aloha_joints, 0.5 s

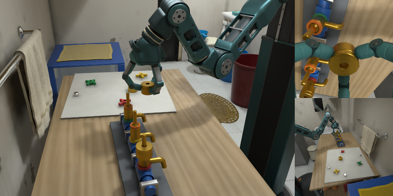R joints -4 44 98 -23 -107 -158, 587 -8 157, -1 0 -100, -84 54 1, 34, tips 0 -25 136, 22 13 136, -22 13 136. Torso joints 634. Base. Camera 968 602 504, -47 -75 -46, -85 53 0
[-0.065, 0.759, 1.711, -0.405, -1.861, -2.753, 0.23, 0.000, -0.025, 0.136, 0.022, 0.013, 0.136, -0.022, 0.013, 0.136, 0.634, 0.000, 0.000, 0.000]

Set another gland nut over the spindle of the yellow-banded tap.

[-0.187, 1.002, 1.210, -0.461, -1.655, -2.547, 0.13, 0.000, -0.012, 0.127, 0.002, 0.001, 0.121, -0.002, 0.002, 0.122, 0.634, 0.000, 0.000, 0.000]
